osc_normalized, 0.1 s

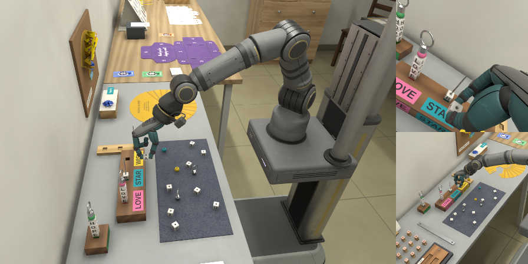R 575 187 110, 1 24 -97, 100 -7 0, 4, tips 13 26 104, 14 49 105, 5 37 53. Camera 546 812 665, -15 -78 -60, -99 15 5

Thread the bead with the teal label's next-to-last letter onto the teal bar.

[0.061, -0.009, 0.022, -0.007, 0.002, 0.020, 1.00, 0.000, 0.000, 0.000, 0.000, 0.000, 0.000, 0.000, 0.000, 0.000]
